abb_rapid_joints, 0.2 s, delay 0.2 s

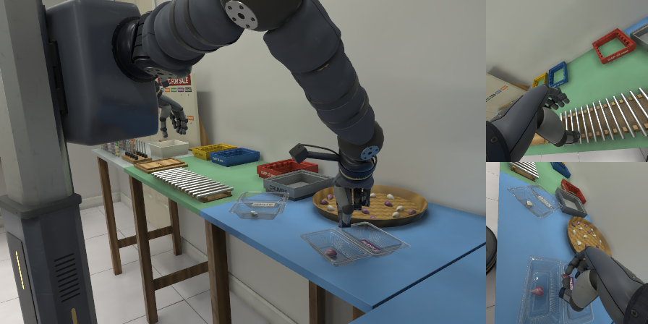R joints 69 113 -112 113 129 -24 -71, 277 -478 51, 0 0 -100, 84 54 0, 2, tips 18 33 107, 19 56 107, 7 45 64, -10 43 57, -22 41 52. L joints 80 69 -88 142 46 -78 78, 420 220 185, 0 0 -100, -100 0 0, 60, tips 15 -10 124, 21 -84 125, 4 -84 125, -12 -85 122, -27 -87 109. Torso joints 698. Camera -387 -807 352, 73 65 -22, 66 -75 -5
T_ROB_R: MoveAbsJ [69.5,112.9,-111.9,113.2,128.7,-23.7,-71.0], vmax, fine, tool0;
T_ROB_R: g_MoveTo 2.2;
T_ROB_R: Set_thumb [17.6,33.5,106.7];
T_ROB_R: Set_index [18.6,56.3,107.1];
T_ROB_R: Set_middle [6.6,45.0,63.7];
T_ROB_R: Set_ring [-10.0,42.9,56.6];
T_ROB_R: Set_little [-21.6,41.3,51.8];
T_ROB_L: MoveAbsJ [79.7,68.7,-88.3,141.6,45.5,-78.2,77.6], vmax, fine, tool0;
T_ROB_L: g_MoveTo 59.7;
T_ROB_L: Set_thumb [15.1,-9.7,124.3];
T_ROB_L: Set_index [21.0,-84.4,125.5];
T_ROB_L: Set_middle [4.1,-84.3,125.4];
T_ROB_L: Set_ring [-12.4,-85.3,121.7];
T_ROB_L: Set_little [-27.5,-86.9,108.8];
Set_torso [697.6];

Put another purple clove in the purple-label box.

T_ROB_R: MoveAbsJ [78.8,112.7,-124.7,107.8,135.2,-28.1,-87.7], vmax, fine, tool0;
T_ROB_R: g_MoveTo 0.0;
T_ROB_R: Set_thumb [17.6,36.6,105.2];
T_ROB_R: Set_index [19.0,52.1,104.7];
T_ROB_R: Set_middle [6.6,45.1,63.7];
T_ROB_R: Set_ring [-10.1,43.2,56.4];
T_ROB_R: Set_little [-21.0,40.4,52.6];
T_ROB_L: MoveAbsJ [79.7,68.8,-88.4,141.6,45.5,-78.2,77.6], vmax, fine, tool0;
T_ROB_L: Set_thumb [15.2,-9.4,124.3];
T_ROB_L: Set_index [20.9,-84.6,125.5];
T_ROB_L: Set_middle [4.1,-84.2,125.4];
T_ROB_L: Set_ring [-12.5,-85.1,121.7];
